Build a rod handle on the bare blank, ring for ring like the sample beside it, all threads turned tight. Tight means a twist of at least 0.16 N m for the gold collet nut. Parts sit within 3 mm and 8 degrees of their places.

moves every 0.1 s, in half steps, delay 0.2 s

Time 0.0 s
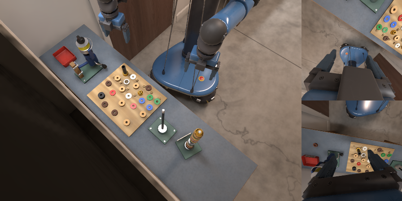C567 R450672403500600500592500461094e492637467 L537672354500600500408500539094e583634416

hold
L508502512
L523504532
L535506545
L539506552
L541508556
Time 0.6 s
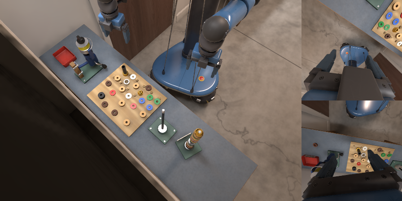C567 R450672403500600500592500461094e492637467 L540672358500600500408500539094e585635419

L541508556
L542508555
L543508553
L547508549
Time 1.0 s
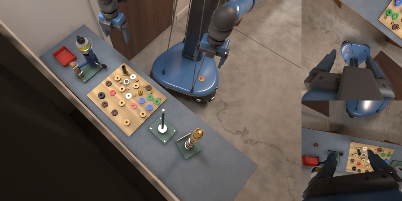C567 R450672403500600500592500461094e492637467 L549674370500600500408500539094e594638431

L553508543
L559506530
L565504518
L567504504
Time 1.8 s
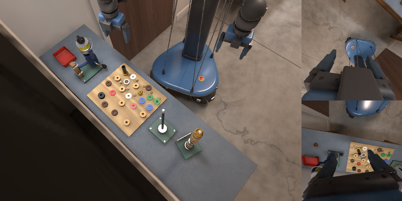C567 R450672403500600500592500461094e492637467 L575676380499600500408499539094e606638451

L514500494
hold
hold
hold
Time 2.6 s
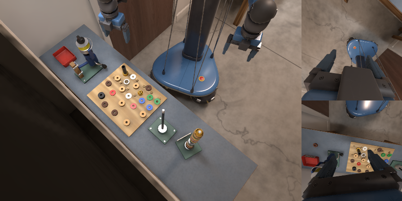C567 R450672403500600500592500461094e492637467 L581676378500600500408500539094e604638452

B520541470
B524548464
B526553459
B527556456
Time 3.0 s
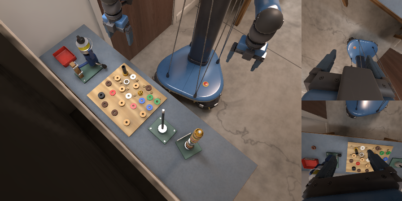C567 R455672399500600500588500453094e500637461 L583676364500600500412500547094e612638438

B528556456
B528556456
B527553458
B525549461
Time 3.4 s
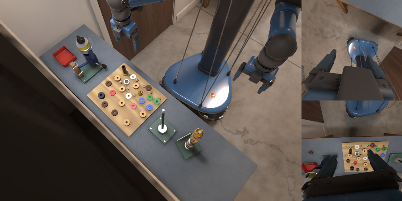C567 R464671392500600500581500442094e516637447 L586676339500600500419500558094e623638410

B522543466
B517536472
B512527479
B507517487
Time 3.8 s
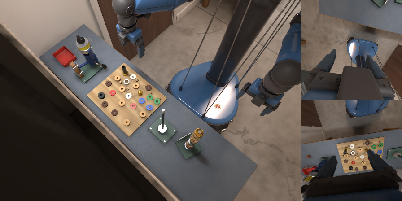C567 R469672384500600500574500433094e528637434 L584677318500600500426500567094e630638383

hold
hold
hold
hold
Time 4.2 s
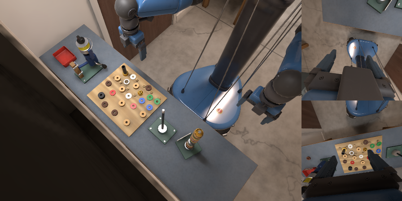C567 R471672383500600500572500431094e532637428 L584677313500600500428500569094e632638374

hold
hold
hold
hold
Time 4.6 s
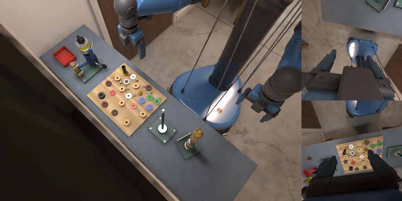C567 R470672384500600500572500431094e532637429 L583676314500600500428500569094e632638374

hold
hold
R494506492496510499460
R486512479491520498460
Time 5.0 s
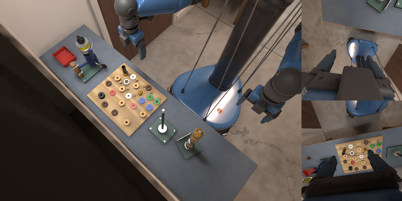C567 R470672383500600500572500431094e532637428 L583676313500600500428500569094e632638374

R479516473489528498460
R477520468487532499500
R477520468486534498463
R477520471486534495500
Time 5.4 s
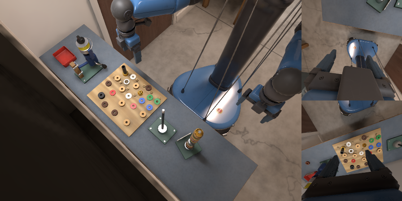C567 R467675379501600493559494420074e530636428 L583676313500600500428500569094e632638374

R477518471486534495500
R477516471486534495500
R479516473487534494500
R479514473485534492500
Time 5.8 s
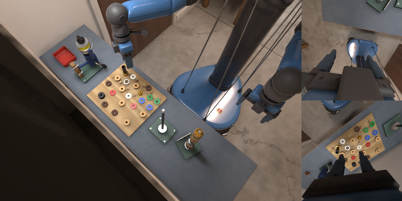C567 R462679372501598483536483408045e527636426 L583676314500600500428500569094e632638374

R480512474485534492500
R481512477487534491500
R479512478487534491500
R478512477487534491500
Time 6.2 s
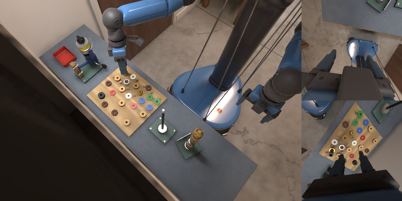C567 R457682366502596472510472404045e524635425 L583676313500600500428500569094e632638374

R481510477487534491500
R481508480488534489500
R479508481487532488500
R479508481487532488500
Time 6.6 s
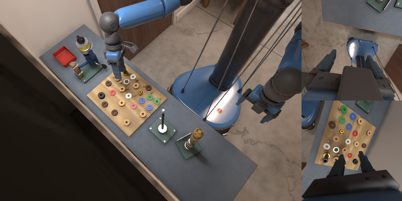C567 R453685361500593463482463409045e521634424 L583676313500600500428500569094e632638374

R479508481487534488500
R479506484488532486500
R479506484488532486500
R478506485488532486500
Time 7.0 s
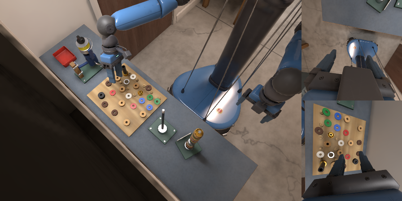C567 R448687357499589454456458420045e519633423 L583676313500600500428500569094e632638374

R480506487488532486500
R478504488488532486500
R478504488488532484500
R477504490488532484500
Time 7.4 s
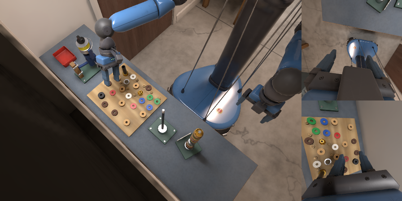C567 R443688354496584447434458438045e516632423 L583676313500600500428500569094e632638374

R477504490487532485500
R478504491487532485500
R478504494488530484500
R477502495488530484500
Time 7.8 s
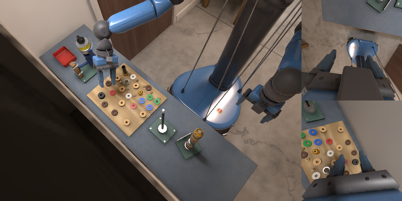C567 R438690351492580440416462461045e514631422 L583676313500600500428500569094e632638374

R476502494488532484500
R477502495488532484500
R476502497488530484500
R476504500489530482500
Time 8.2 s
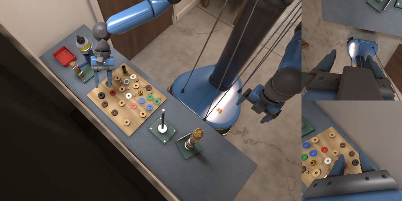C567 R433690350487575435405471485045e511630422 L583676313500600500428500569094e632638374

R476504500488530481500
R475502501486530482500
R476502502486530482500
R479504502488528484500
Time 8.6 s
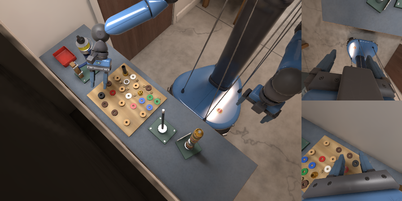C567 R427691350482571432402485510045e509629422 L583676313500600500428500569094e632638374

R482504502491524486500
R486500501492518490500
R492500500496510496500
hold
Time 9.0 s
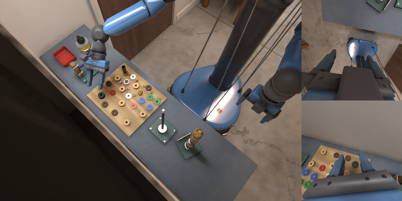C567 R423692350477567430405498530045e507628422 L583676313500600500428500569094e632638374

R500498500500500500500
hold
R500500500 L500500500
R500510500e500508500 L500508500e500510500
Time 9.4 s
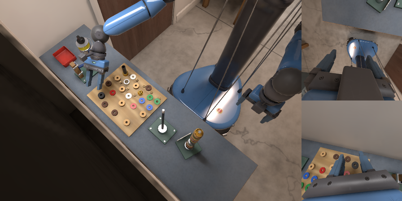C567 R422692350476567430406500533045e506628422 L583676313500600500428500569094e632638374

R500524500e500526500 L500524500e500526500
R501540501e500538500 L500540500e500538500
R500550500e496540499 L500550500e501540501
R500548500e496538499 L500548500e501540501
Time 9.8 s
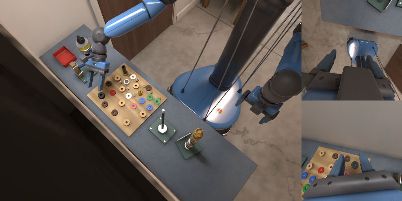C567 R422696350476567430406500533045e506630422 L583680313500600500428500569094e632640374

R500540500e499538499 L500542500e501540501
R501538501e500540500 L501538501e500540500
R501536501e500540500 L501536501e500540500
R500528500e504542501 L500528500e499540499
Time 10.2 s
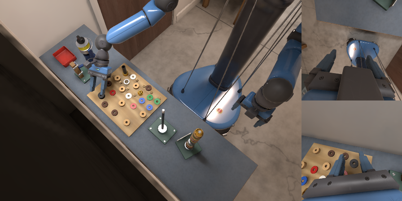C567 R422706350476567430406500533045e506639421 L583691313500600500428500569094e632649374

R500514500e504528501 Le497528497
L500502500
hold
hold
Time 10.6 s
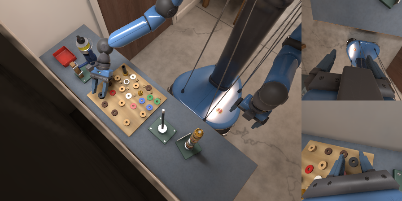C567 R422711350476567430406500533045e506647422 L583695313500600500428500569094e632657374

hold
R499514499
R499528499
R499532499
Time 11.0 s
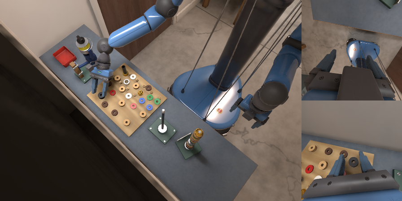C567 R422711350476567430406500533045e506647422 L583696313500600500428500569094e632657374

R500528500
R500514500
R501504501
hold
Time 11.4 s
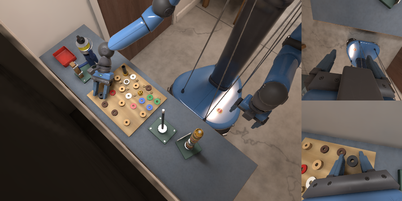C567 R422718350476567430405500533045e503645420 L583696313500600500428500569094e632657374

hold
R500500500
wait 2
R500500500500500500484
hold
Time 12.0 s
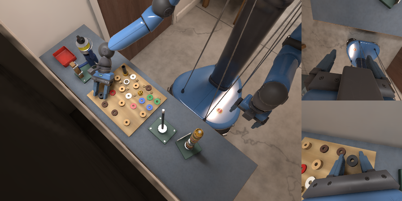C567 R422718350476567430406500533045e503644420 L583696313500600500428500569094e632657374

hold
hold
hold
hold
R500496500
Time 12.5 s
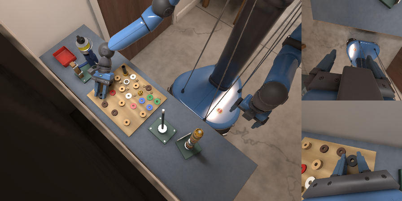C567 R422718350476567430406500533032e503644420 L583696313500600500428500569094e632657374

R500488500500500500496
R503476500
R513458495500498500500
R526444489500496500500
R550438478500492500500
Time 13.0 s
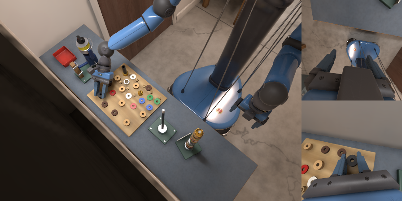C567 R422715350476567430406500533032e504645421 L583696313500600500428500569094e632657374

R571434467500488500500
R579432464499486499500
R579432464499484499500
R579434464499484499500
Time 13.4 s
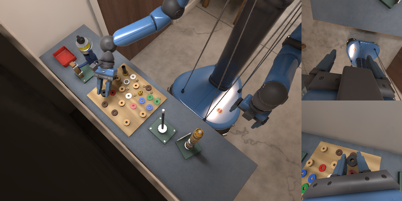C567 R432702345479567429404499528032e515651423 L583696313500600500428500569094e632657374

R579434464499486499500
R581432465500486500500
R579432464500486500500
R579432464499486499500
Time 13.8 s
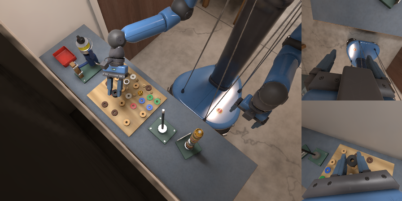C567 R450687338487567427402500517032e524654424 L583696313500600500428500569094e632657374

R579432464499486499500
R579434464500486500500
R579434464500486500500
R581432465499486499500
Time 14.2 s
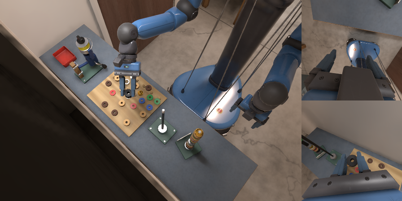C567 R467672330495567426400500507032e529655424 L583696313500600500428500569094e632657374

R581432465499484499500
R578432465499484499500
R575438466500488500500
R562466467500492500500
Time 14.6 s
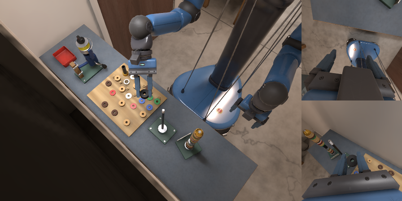C567 R485657322503567426400500497032e530654420 L583696313500600500428500569094e632657374

R544494470
R522504482499498499500
hold
hold
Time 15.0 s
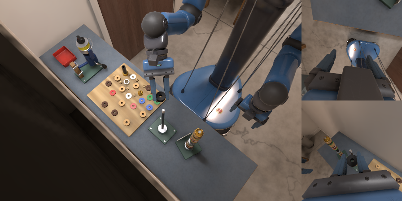C567 R499649315507567426400500490032e531653415 L583696313500600500428500569094e632657374

hold
hold
hold
hold
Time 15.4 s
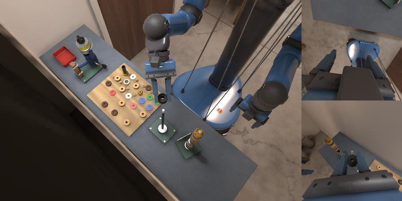C567 R500650314508567426401500490032e531653415 L583696313500600500428500569094e632657374

R502498480
R503498462
R504500457
R501500463
R500502479
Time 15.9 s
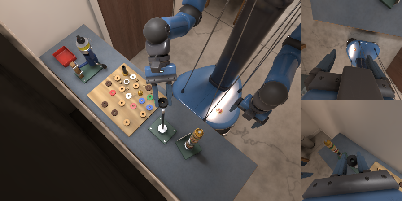C567 R500650309508567426401500490032e530652412 L583696314500600500428500569094e632657374

R501506496
R500518503
R500532503
R500556500
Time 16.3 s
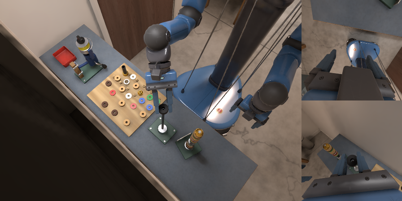C567 R500651305508567426401500490032e529651409 L583696313500600500428500569094e632657374

R500578500
R500590500
R500594500
R500598503
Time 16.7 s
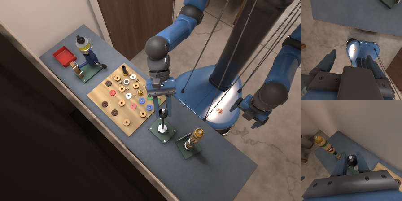C567 R500665305508567426401500490032e532653414 L583696313500600500428500569094e632657374

R500598503
R500596500
R500596500
R500596500
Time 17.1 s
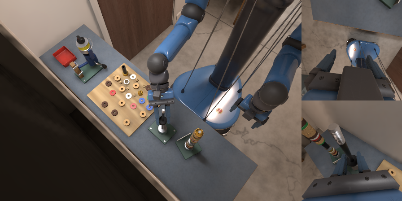C567 R500687305508566426401500490032e534654418 L583696313500600500428500569094e632657374

R499590501
R500570503
R500548503
R500524500
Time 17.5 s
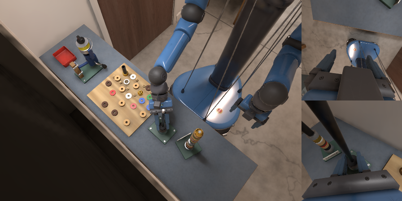C567 R500708305508566426401500490031e534654418 L583696313500600500428500569094e632657374

hold
hold
hold
hold
R501500501500500500511
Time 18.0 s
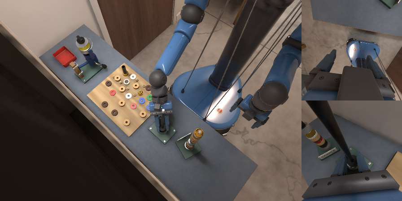C567 R500712305508566426401500490031e534654416 L583696313500600500428500569094e632657374

hold
hold
hold
hold
hold
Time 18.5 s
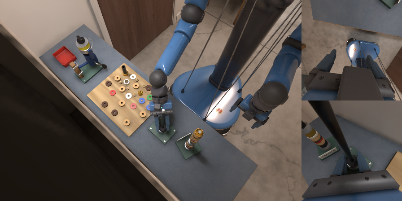C567 R500712305508566426401500490041e534654417 L583696313500600500428500569094e632657374

R496496513
R492490539
R476488556
R447488560
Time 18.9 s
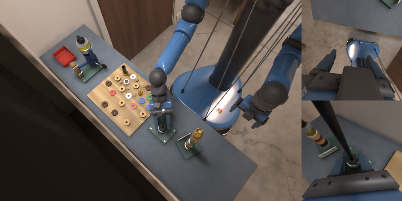C567 R500712307508567426401500490042e534654418 L583696313500600500428500569094e632657374

R424490553
R413492542
R421500530
R446514518
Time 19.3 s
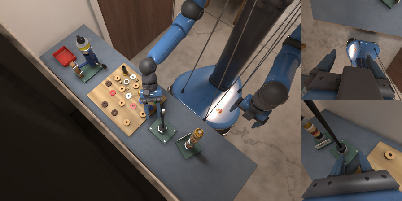C567 R487709320508566426401500490042e534656424 L583695314500600500428500569094e632657374

R472516510501500501500
R490508505
hold
hold
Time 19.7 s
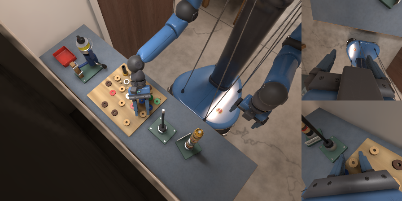C567 R477712324508567426401500489042e528654421 L583696313500600500428500569094e632657374

hold
hold
hold
hold
